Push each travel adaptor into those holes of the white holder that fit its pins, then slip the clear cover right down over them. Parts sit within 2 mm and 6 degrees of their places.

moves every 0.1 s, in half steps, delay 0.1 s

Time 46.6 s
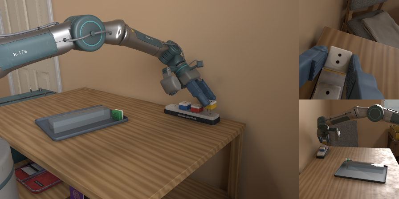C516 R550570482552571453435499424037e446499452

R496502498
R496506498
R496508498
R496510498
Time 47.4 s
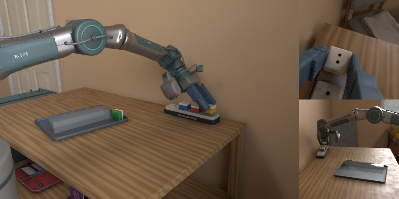C516 R550574482553571453435499424037e446502453

R496510498
R496510498
R496506498
hold
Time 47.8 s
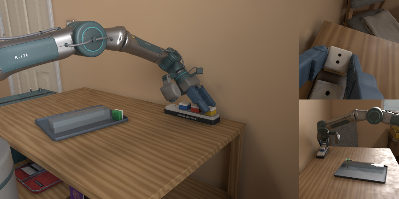C516 R550576482553571453435499424037e446503453

hold
R497500500
R497498500500500500510
R497496500500500500508
hold
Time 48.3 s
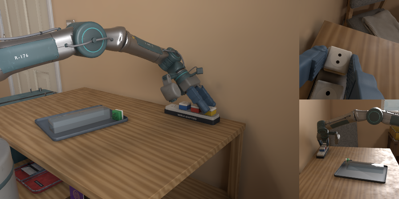C516 R550576483553571453435499424037e446504453

hold
R496494498
R492486499
R486474502500500500490
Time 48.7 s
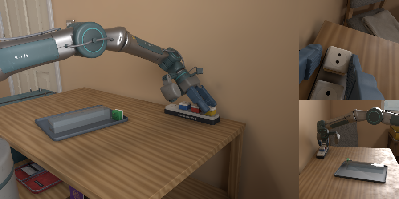C516 R550576483553571453435499424045e446504453

R480458507
R473446512503502500500
R457450508517518501500
R442464497528536502500
